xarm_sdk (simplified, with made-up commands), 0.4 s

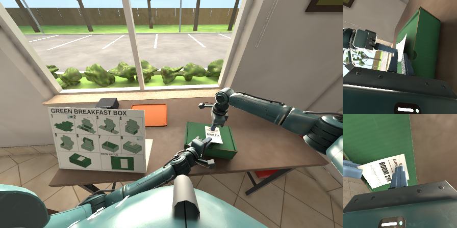R 543 -184 93, 1 0 -100, 100 -8 1, 0. L 452 -147 100, 73 -65 -20, -25 2 -97, 12. Base. Head 5 42. Camera 111 7 570, 74 6 -67, 8 -100 0
right.set_servo_cartesian([543.4, -184.4, 93.3, 179.4, 0.1, 85.3])
right.set_gripper_position(0)
left.set_servo_cartesian([451.9, -146.8, 99.9, -101.9, -8.8, -129.9])
left.set_gripper_position(94)
base.move(0.0, 0.0, 0.0)
head.move(4.9, 42.0)

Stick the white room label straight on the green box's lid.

right.set_servo_cartesian([543.5, -184.4, 88.2, 179.6, 0.1, 85.3])
left.set_servo_cartesian([423.7, -144.4, 106.3, -102.0, -8.9, -130.0])
base.move(0.0, 0.1, 0.0)
